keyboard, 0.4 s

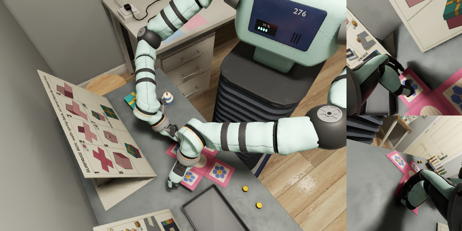R -18 736 360, 9 99 -6, 82 -11 -56, 0, tips 14 34 87, 16 43 88, 5 37 58. L -19 695 226, 11 98 16, 55 -19 81, 17, tips 14 -18 90, 14 -59 92, 5 -37 59. Base. Camera 731, -5 83 55, 100 6 0

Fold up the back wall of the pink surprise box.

L> d17 r23 w22 i3 l2 x2
